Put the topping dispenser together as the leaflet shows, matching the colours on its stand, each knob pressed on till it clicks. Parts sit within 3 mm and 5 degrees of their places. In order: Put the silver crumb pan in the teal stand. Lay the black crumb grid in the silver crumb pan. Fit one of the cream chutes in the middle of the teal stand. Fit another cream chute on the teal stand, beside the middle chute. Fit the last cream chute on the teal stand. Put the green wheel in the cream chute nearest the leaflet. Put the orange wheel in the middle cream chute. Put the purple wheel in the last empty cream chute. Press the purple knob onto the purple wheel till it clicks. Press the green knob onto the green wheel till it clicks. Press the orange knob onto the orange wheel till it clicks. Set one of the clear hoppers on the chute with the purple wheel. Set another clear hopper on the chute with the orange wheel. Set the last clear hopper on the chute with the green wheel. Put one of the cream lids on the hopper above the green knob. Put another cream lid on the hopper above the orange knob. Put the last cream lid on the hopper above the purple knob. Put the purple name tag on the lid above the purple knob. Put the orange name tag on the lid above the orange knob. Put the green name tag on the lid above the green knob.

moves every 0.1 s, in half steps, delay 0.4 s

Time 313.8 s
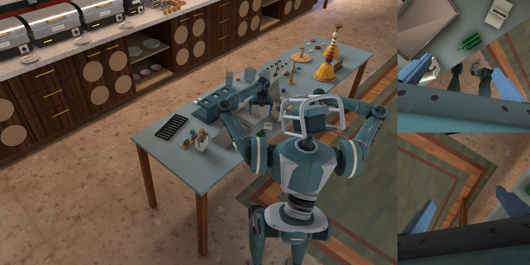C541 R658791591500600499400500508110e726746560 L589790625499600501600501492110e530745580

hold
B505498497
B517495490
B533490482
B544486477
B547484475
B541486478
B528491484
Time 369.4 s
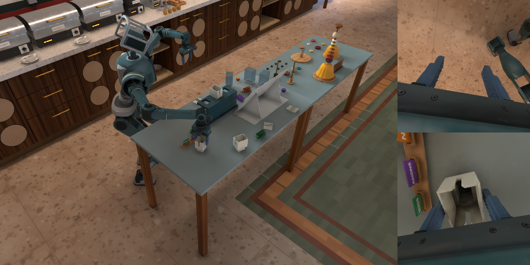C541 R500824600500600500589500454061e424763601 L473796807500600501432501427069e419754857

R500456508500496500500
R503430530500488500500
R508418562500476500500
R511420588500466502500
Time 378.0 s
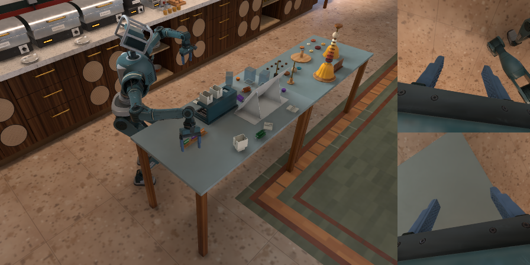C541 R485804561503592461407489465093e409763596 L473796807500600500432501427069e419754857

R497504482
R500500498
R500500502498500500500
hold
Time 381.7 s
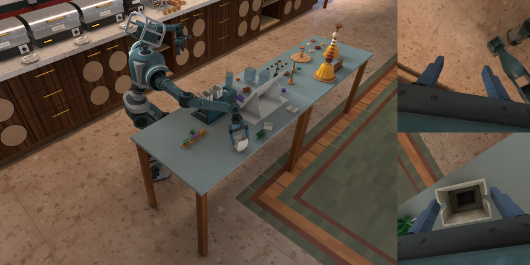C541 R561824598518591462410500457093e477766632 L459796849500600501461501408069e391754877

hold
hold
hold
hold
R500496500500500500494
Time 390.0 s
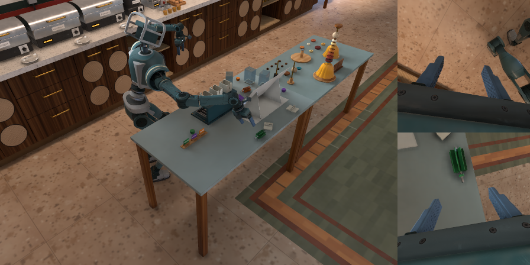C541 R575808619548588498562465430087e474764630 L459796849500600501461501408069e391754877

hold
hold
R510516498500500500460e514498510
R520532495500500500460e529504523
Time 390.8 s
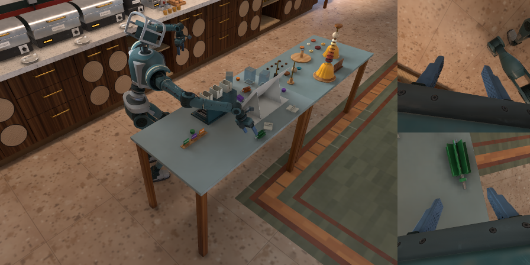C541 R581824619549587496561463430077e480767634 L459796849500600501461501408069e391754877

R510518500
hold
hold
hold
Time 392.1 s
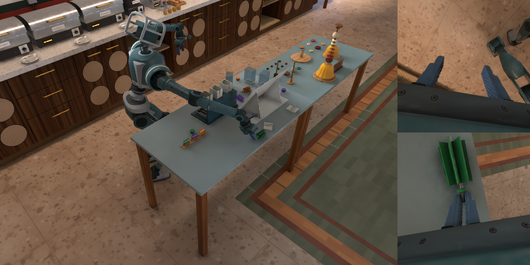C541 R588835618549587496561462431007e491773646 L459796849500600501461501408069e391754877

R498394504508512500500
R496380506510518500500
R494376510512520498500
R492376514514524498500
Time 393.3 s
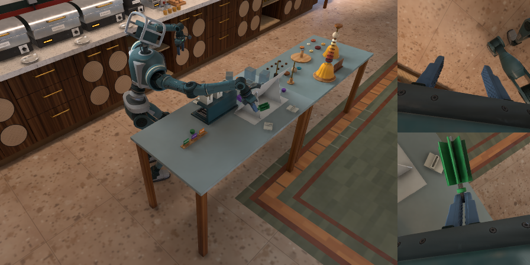C541 R584779626549587497534478409007e486753641 L459796849500600501461501408069e391754877

R451492610522536499500
R452500614522536499500
R450502614522536499500
R450502614524534499500
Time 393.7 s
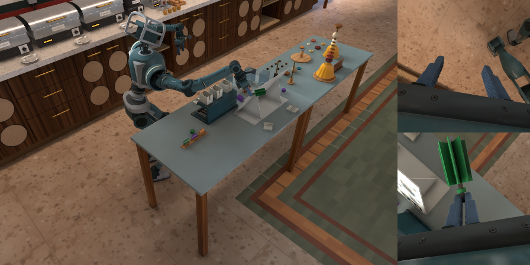C541 R576763643549587497509492401007e481749638 L459796849500600501461501408069e391754877

R450502614524534499500e508484512
R450502614522534499500
R448500616520532499500
R448502618520530501500
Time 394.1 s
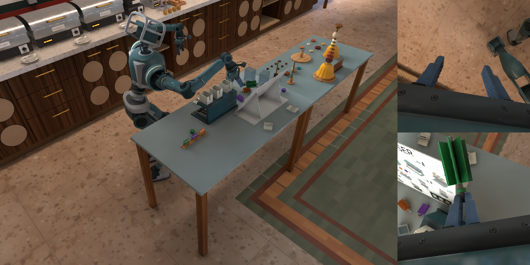C541 R564762667550587497482507402007e479751636 L459796849500600501461501408069e391754877

R448504616520530501500
R450512614518528499500e529468545
R450524614516524499500e530468549
R453544604514520500500e530480549
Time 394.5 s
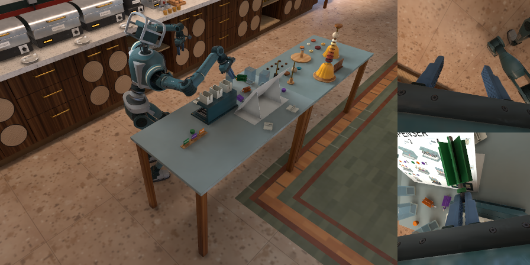C541 R553762691550587498458522412007e482747639 L459796849500600501461501408069e391754877

R461570583512518500500e529500541
R474578555510514500500e523510527
R487570526506508500500
R496548508
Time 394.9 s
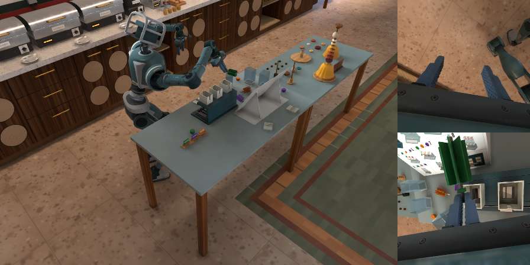C541 R541765716549587499441532426007e489741649 L459796849500600501461501408069e391754877

R500520502502502500500
R500504500
R500498500500500500500
hold
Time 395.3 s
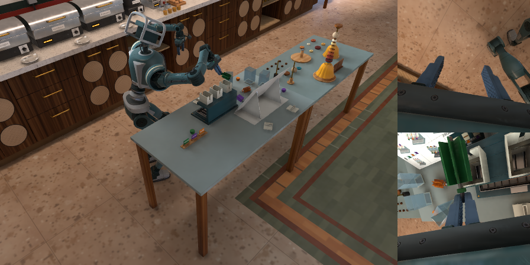C541 R535780729549587499434537434007e494742655 L459796849500600501461501408069e391754877

R500502498
R496510498500498500500
R496520498
R498530498
R498534500
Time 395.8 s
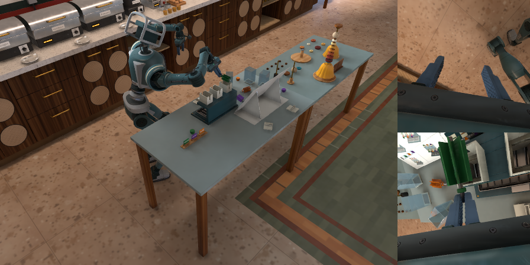C541 R535783729549587500433537435007e494743655 L459796849500600501461501408069e391754877

R498536500
R500536500
R500538500
R500536500
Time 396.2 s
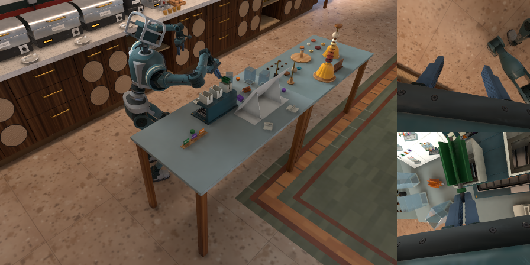C541 R534787729549587500434537435007e494745654 L459796849500600501461501408069e391754877

R500530500
R500520498e500502502
hold
hold
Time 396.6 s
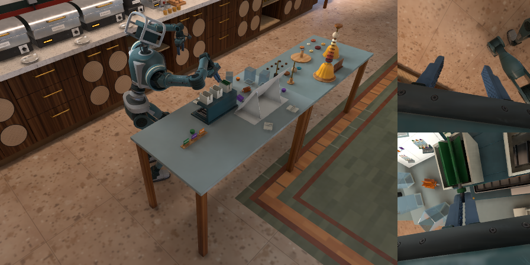C541 R534795729549587500434537435007e495748654 L459796849500600501461501408069e391754877

hold
R500500500
R500500500500500500516
hold
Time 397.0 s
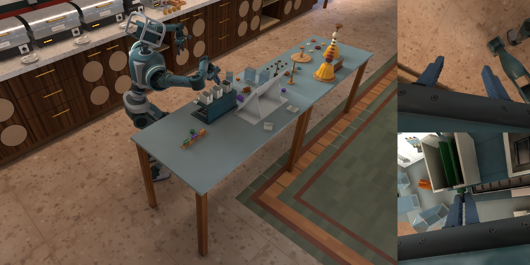C541 R534800728549587500434537435007e495749654 L459796849500600501461501408069e391754877

hold
hold
hold
hold
hold
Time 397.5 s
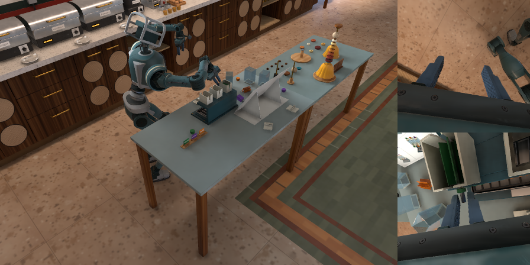C541 R534800729549587500434537435020e495749654 L459796849500600501461501408069e391754877

hold
R496492500
R486478500
R478462501
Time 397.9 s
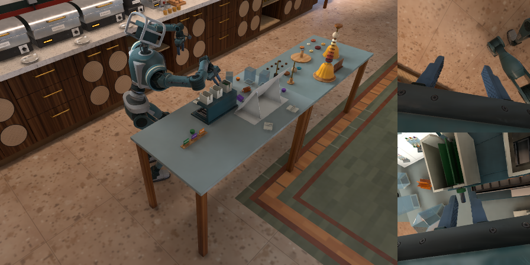C541 R534800728549587500434537435023e495749654 L459796849500600501461501408069e391754877

R476454501
R476440501
R478418501
R486406500e488458506
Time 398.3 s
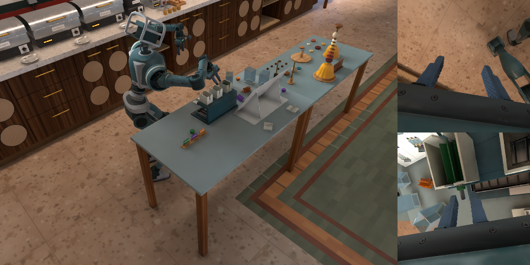C541 R532797729549587500434537435023e495748654 L459796849500600501461501408069e391754877

R494404500
R500416500
R502438500
R502462500
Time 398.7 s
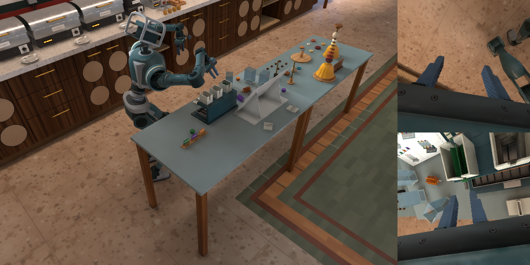C541 R527781729549587500434537435023e493744653 L459796849500600501461501408069e391754877

hold
hold
hold
R500500500
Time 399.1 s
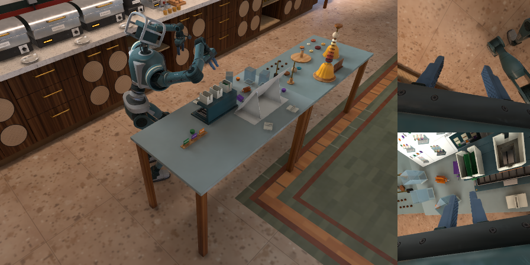C541 R527765729549587500434537435023e491736655 L459796849500600501461501408069e391754877

hold
B501501495
B504504488
B508507479
B512510470
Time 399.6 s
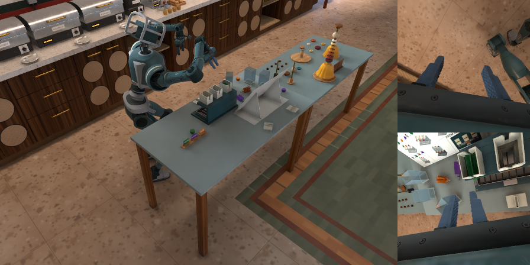C541 R527764729549587500434537435023e491736656 L459796849500600501461501408069e391754877

B516512462
B519514455
B521516447
B524518440
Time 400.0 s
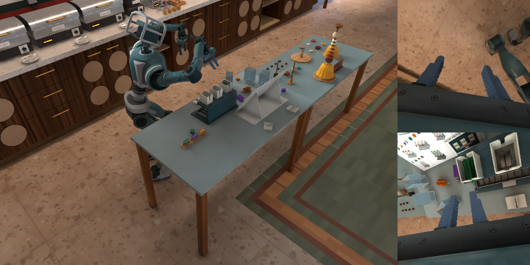C541 R528764726549587498431537438023e489736655 L465796849500600501457501410069e396754879

B526520435
B528521430
B530522426
B532523422
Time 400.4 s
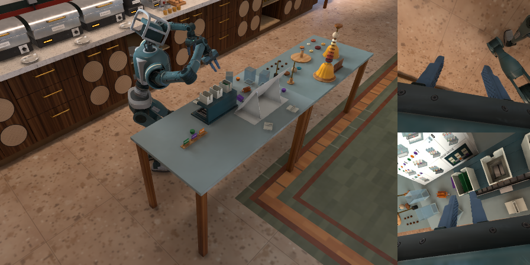C541 R529764716548587491423537448023e482736652 L486796847500600501445501417069e420754887

B533523420
B533524418
B533524418
B533524418
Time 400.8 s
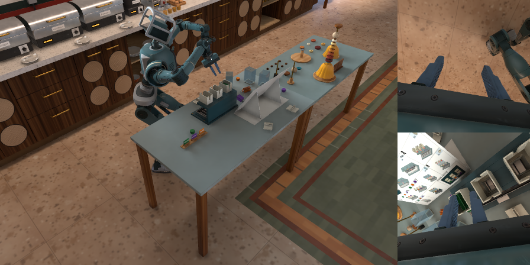C541 R529764701545587481414537466023e469736649 L514796839500600501428501431069e458754892

B533524419
B532523421
B531522426
B529521430
